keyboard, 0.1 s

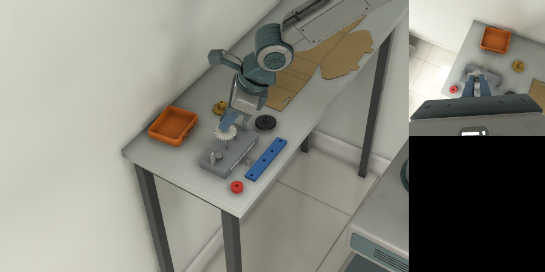R -22 849 882, -45 89 7, 15 0 99, 12. Camera 961, -6 71 70, 100 8 0

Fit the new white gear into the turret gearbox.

> f2 x12
